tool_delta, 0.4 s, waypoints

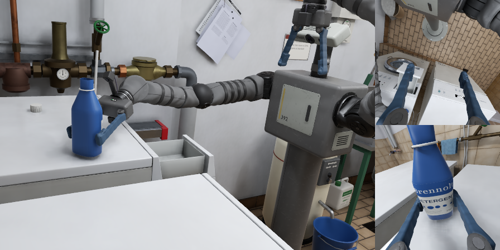R -234 318 807, -34 31 -89, -93 0 36, 73. L 355 114 997, 0 100 0, 61 0 -79, 124. Camera 376, 3 31 95, 100 -9 0

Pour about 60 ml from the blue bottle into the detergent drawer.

R511462448507497504483 L500500500
